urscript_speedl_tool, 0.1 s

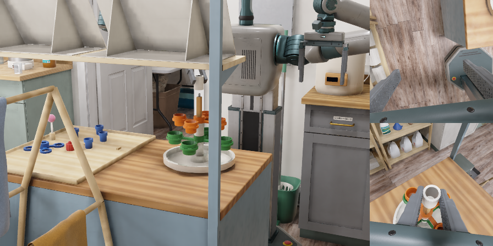R 47 312 1766, 26 71 -66, -93 0 -37, 32. L 473 315 1762, 0 100 0, -91 0 42, 128. Base. Camera 618, 0 26 97, 100 0 0

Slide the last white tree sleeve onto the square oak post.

speedl(in_tool([-0.031, -0.007, 0.033, 0.00, 0.00, 0.00]), a=5) # right
rq_move(255) # right
speedl(in_tool([0.000, 0.000, 0.000, 0.00, 0.00, 0.00]), a=5) # left
rq_move(0) # left
set_base([0.000, 0.000, 0.00])
